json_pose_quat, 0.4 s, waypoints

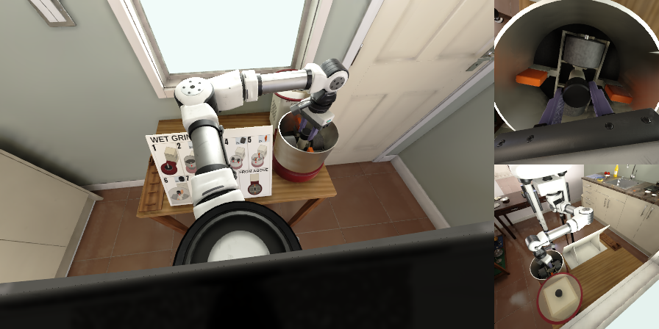R 647 -281 954, -1 0 -100, 90 43 0, 41. Base. Head -6 58. Camera 238 -7 1430, 52 -6 -85, -11 -99 0
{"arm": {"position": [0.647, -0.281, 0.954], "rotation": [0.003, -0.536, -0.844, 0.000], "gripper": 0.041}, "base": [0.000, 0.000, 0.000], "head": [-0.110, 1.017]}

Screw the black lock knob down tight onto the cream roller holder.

{"arm": {"position": [0.648, -0.281, 0.955], "rotation": [0.002, -0.544, -0.839, 0.001], "gripper": 0.056}}
